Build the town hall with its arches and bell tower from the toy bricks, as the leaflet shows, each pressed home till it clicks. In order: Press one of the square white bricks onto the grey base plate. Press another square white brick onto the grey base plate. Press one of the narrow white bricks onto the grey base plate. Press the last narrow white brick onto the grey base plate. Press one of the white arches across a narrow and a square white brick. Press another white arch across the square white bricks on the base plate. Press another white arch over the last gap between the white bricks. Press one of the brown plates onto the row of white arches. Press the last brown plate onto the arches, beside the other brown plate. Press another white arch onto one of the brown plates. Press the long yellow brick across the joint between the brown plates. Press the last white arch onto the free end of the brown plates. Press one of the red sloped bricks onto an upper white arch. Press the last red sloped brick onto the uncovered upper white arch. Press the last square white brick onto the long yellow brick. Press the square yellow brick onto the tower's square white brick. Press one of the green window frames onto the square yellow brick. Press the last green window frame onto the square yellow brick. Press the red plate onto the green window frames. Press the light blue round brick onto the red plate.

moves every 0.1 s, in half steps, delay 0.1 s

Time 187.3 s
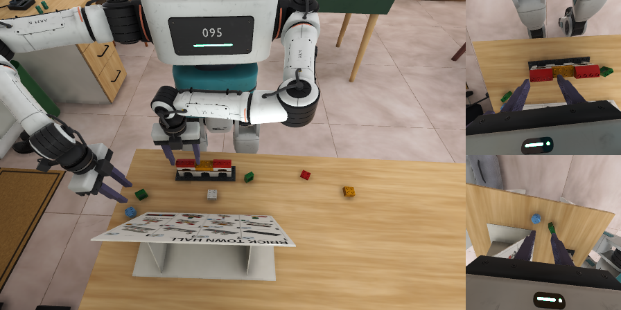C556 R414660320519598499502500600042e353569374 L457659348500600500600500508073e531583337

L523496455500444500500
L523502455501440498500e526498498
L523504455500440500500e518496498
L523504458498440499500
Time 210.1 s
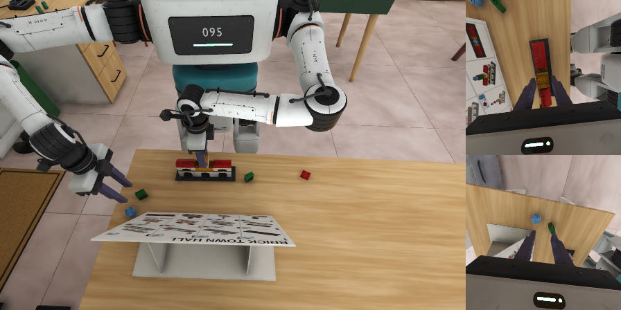C556 R414660320519598499502500600042e353569374 L472660351500600500502500600041e545586337

hold
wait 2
L508484498
L518470498e518478498
L539466492500492500500e539474500
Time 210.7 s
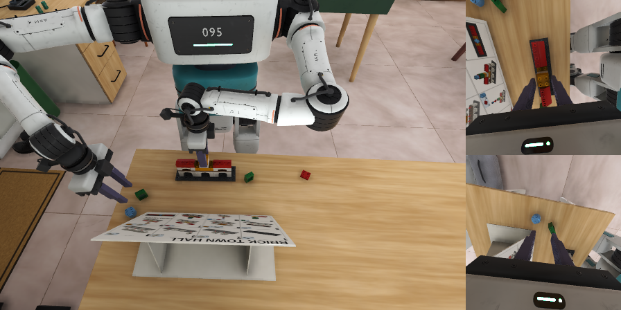C556 R414660320519598499502500600042e353569374 L473658351500600500502500600041e546585337

L557470490500484500500e563478504
L575480488500476500500
L585488485500470500500
L589498485501468498500
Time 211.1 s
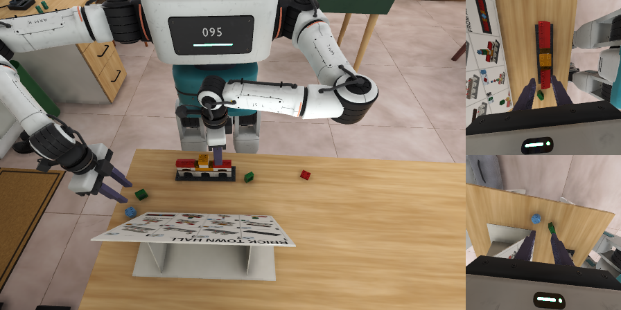C556 R414660320520598499502500600042e353569374 L487653348500600500488500599041e559581338

L589508485501468498500
L581528487501468498500
L571546488500468500500
L552558491500472500500
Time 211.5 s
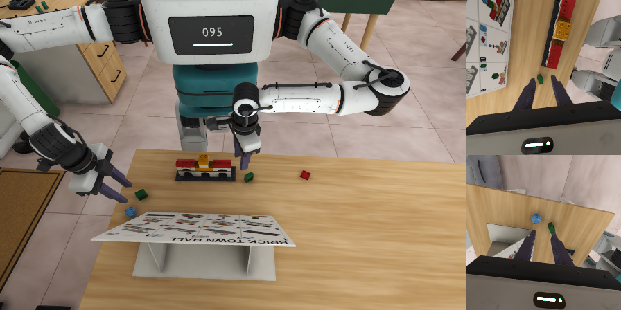C556 R414660320520598499502500600042e353569374 L506656345499600500464500593041e579582345

L532564495501478498500
L514558497499486497500
L504544498498492499500e499516502
L501522498
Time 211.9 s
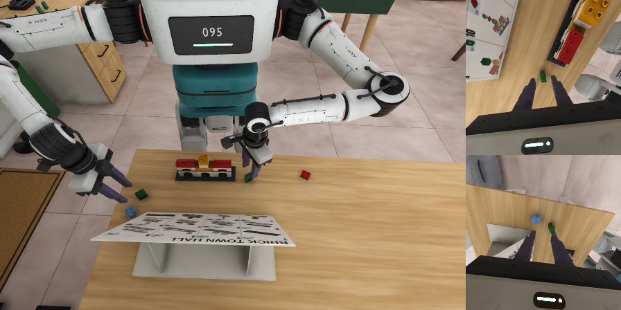C556 R414660320519598499503500600042e353569374 L512669344500600500450500587041e586589350

L500506500
hold
hold
hold
L500510500500500500491
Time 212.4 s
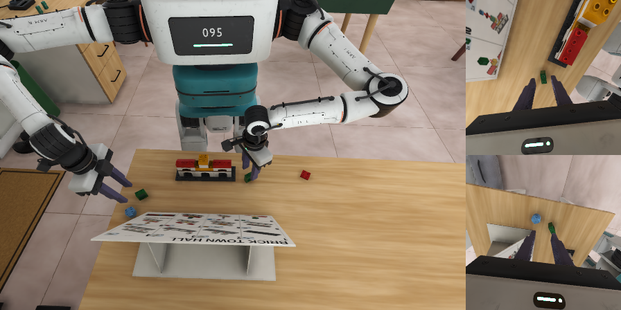C556 R414660320519598499502500600042e353569374 L512671344500600500450500586041e585589350

L500522500
L500530500
L500530500
L500526500
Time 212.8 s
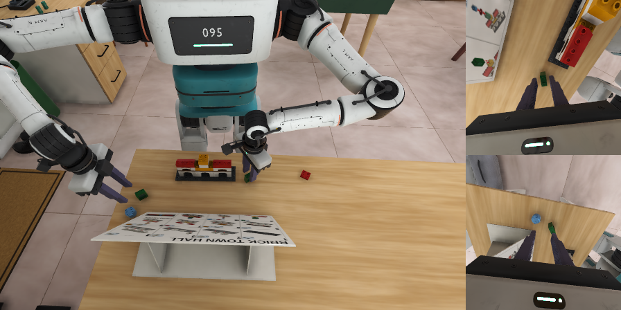C556 R414660320519598499502500600042e353569374 L512676344500600500450500586032e585591350

L500518500
hold
hold
L500500500
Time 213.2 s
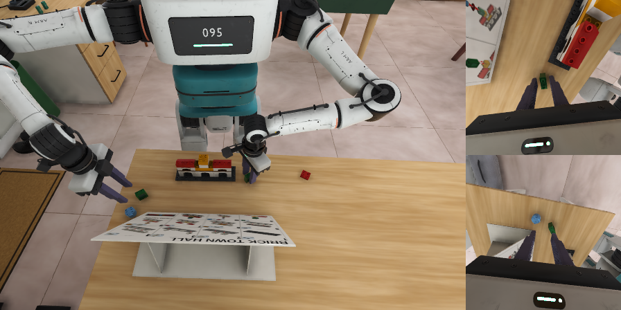C556 R414660320519598499502500600042e353569374 L512679344500600500450500586032e584594351

hold
L500500500500500500468
hold
hold
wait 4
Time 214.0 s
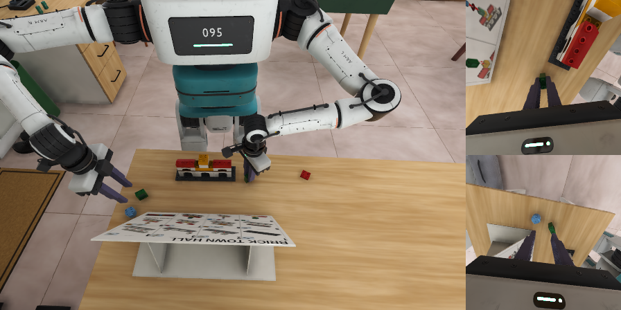C556 R414660320519598499502500600042e353569374 L512679344500600500450500586015e584594351

hold
L500482500
L500460500500502500500
L498440499500508500500
L494426501500514500500
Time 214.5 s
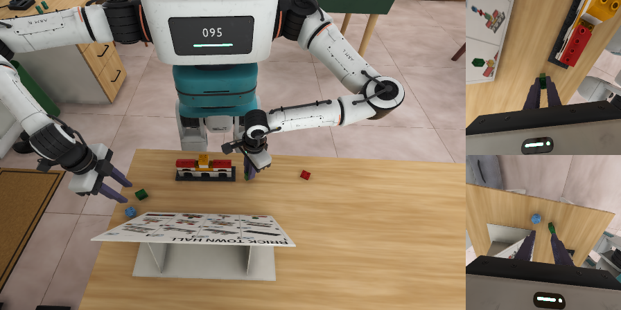C556 R414660320519598499502500600042e353569374 L512673344500600500451500587015e585592351

L489414502501518498500
L482408502501522498500e483448482
L467410502500526500500e472444477
L453416505502526501500
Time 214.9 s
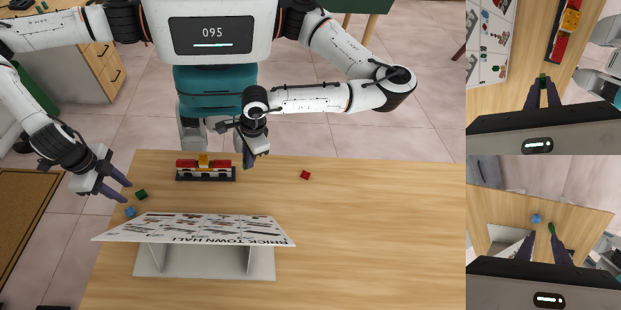C556 R414660320519598499502500600042e353569374 L508654344500600499465501594015e584582348

L437436508503526499500
L420458509501528498500
L408484511500528500500
L404502510499524502500
